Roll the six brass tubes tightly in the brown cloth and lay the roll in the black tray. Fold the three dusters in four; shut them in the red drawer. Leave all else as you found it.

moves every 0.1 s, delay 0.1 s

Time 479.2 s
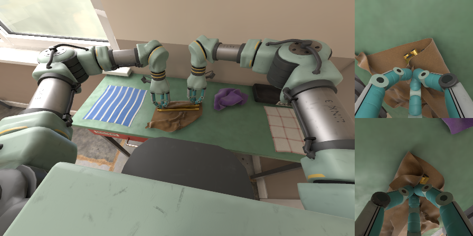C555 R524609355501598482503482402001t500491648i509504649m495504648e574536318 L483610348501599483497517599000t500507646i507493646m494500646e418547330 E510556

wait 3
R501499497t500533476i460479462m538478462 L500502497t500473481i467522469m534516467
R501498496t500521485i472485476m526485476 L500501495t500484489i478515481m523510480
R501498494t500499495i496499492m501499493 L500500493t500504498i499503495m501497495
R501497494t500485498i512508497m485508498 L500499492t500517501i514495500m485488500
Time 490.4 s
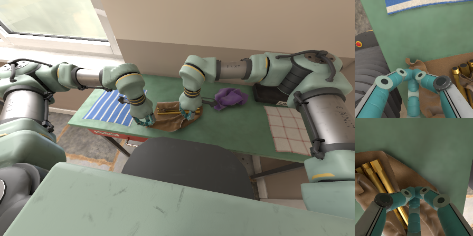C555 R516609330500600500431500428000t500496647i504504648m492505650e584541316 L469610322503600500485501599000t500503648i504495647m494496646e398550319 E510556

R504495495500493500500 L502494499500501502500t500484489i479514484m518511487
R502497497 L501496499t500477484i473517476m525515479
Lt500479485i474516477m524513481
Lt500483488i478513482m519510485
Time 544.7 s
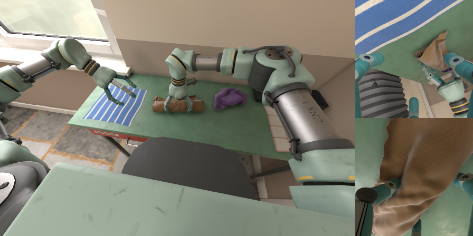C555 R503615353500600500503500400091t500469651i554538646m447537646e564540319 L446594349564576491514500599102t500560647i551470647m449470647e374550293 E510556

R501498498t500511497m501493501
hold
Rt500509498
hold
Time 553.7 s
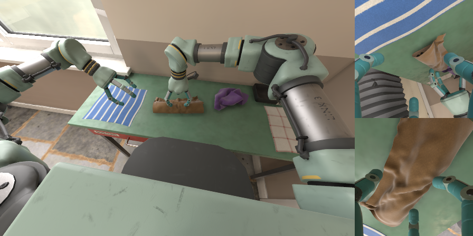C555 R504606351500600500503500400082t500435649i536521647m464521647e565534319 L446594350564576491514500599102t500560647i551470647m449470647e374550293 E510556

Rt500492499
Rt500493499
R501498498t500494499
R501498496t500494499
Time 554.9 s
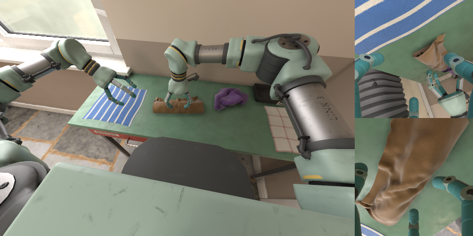C555 R504606348500600500502500400095t500416646i536521647m464521647e566534319 L446594350564576491514500599102t500560647i551470647m449470647e374550293 E510556

R501500494
R501501494
R501501494
R501501494
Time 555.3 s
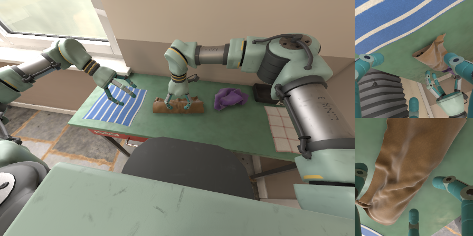C555 R504606347500600500502500400095t500416646i536521647m464521647e567534319 L446594350564576491514500599102t500560647i551470647m449470647e374550293 E510556

R501501494
R501502494
R501502494
R501502495
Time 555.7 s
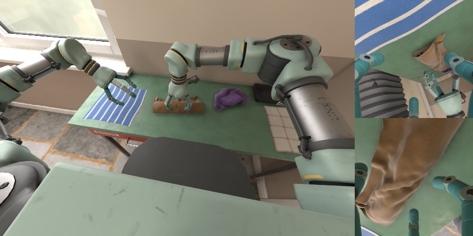C555 R504607346500600500502500400095t500416646i536521647m464521647e568534319 L446594350564576491514500599102t500560647i551470647m449470647e374550293 E510556

R501501495
hold
hold
hold
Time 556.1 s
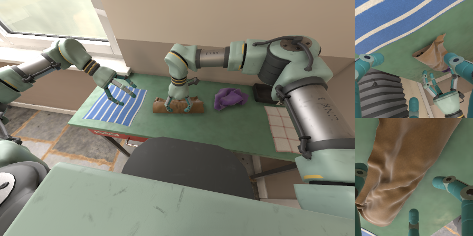C555 R504608344500600500502500400095t500416646i536521647m464521647e568535319 L446594350564576491514500599102t500560647i551470647m449470647e374550293 E510556

hold
R501500499t500499500
R501503499
R501506499
R501508499
R501510499
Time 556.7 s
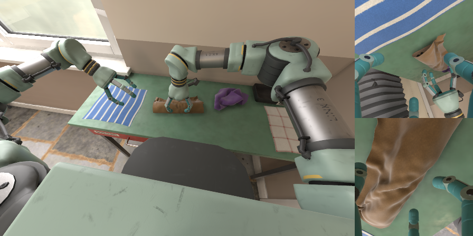C555 R504609344500600500502500400096t500415646i536521647m464521647e568535319 L446594350564576491514500599102t500560647i551470647m449470647e374550293 E510556

R501510499
R500511498
R500511498
R500511498
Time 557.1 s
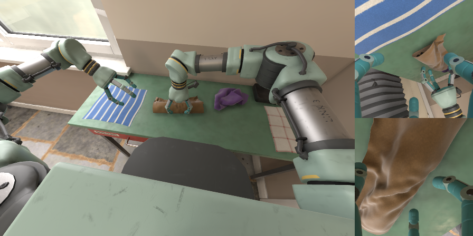C555 R504613344500600500502500400096t500415646i536521647m464521647e568538319 L446594350564576491514500599102t500560647i551470647m449470647e374550293 E510556

R501510499
R501508499
R501507499
hold
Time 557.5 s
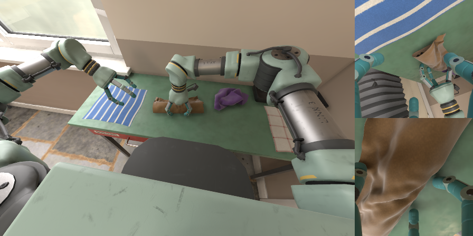C555 R504616344500600500502500400096t500415646i536521647m464521647e568540319 L446594350564576491514500599102t500560647i551470647m449470647e374550293 E510556

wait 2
Rm501500500
hold
Rm502500500
Rt500501500
Rt500512505
hold
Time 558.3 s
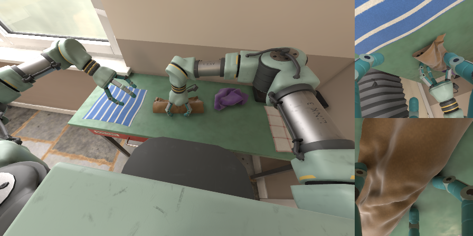C555 R504617344500600500502500400095t500416646i536521647m465521647e568541319 L446594350564576491514500599102t500560647i551470647m449470647e374550293 E510556

Rt500513504m500499499
Rt500513504m499500500
Rt500513503
Rt500513503
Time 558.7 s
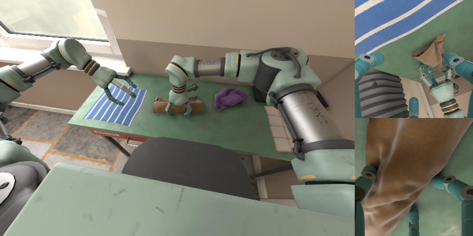C555 R504617345500600501502501400086t500428651i536521647m465520646e568541319 L446594350564576491514500599102t500560647i551470647m449470647e374550293 E510556

Rt500513502
Rt500513502
Rt500513502
Rt500513501
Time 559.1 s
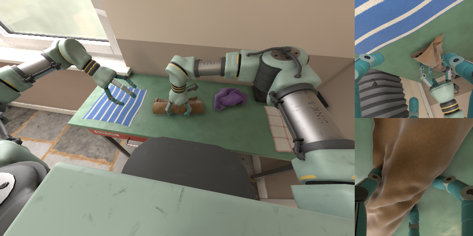C555 R504617345500600501502501400080t500438653i536521647m464521647e568540319 L446594350564576491514500599102t500560647i551470647m449470647e374550293 E510556

R501502497498501500500t500513501
Rt500513501
Rt500513501
R501503496498500500500t500513500
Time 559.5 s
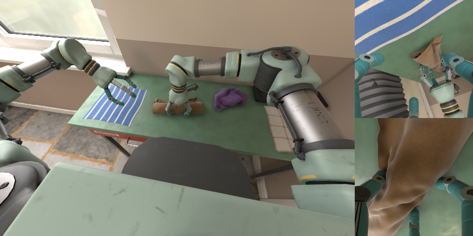C555 R504616345500600502501502400076t500445653i535522647m464522647e568540319 L446594350564576491514500599102t500560647i551470647m449470647e374550293 E510556

Rt500513500
R501503496t500513500
Rt500513500
Rt500513500
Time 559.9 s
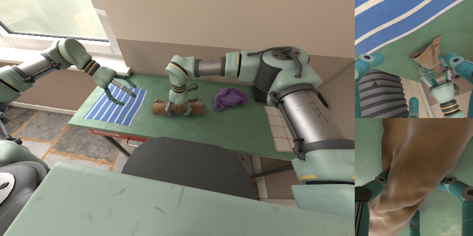C555 R504616345500600502501502400074t500449653i535523647m464523647e568540319 L446594350564576491514500599102t500560647i551470647m449470647e374550293 E510556

hold
Rt500513500
Rt500513499
hold
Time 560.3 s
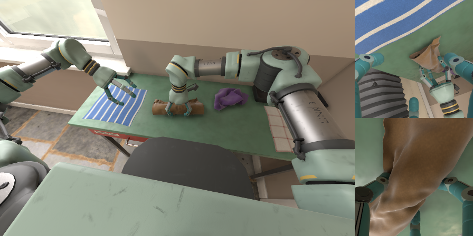C555 R504616345500600502501502400074t500451654i535524647m464524647e568540319 L446594350564576491514500599102t500560647i551470647m449470647e374550293 E510556

Rt500513499
Rt500513499
hold
hold
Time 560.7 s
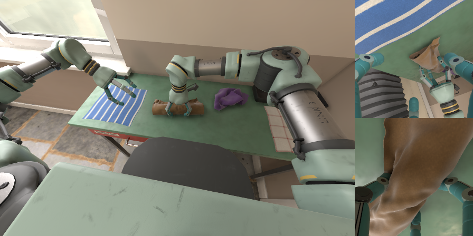C555 R504616345500600502501502400074t500452653i535525647m464525647e568540319 L446594350564576491514500599102t500560647i551470647m449470647e374550293 E510556

Rt500513499
hold
hold
R501502497
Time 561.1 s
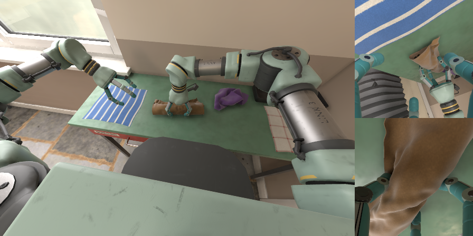C555 R504616345500600502501502400074t500453653i535525647m464525647e568540319 L446594350564576491514500599102t500560647i551470647m449470647e374550293 E510556

R501501496499500500500
R501500496500500500500
hold
R501499497501500500500t500513499
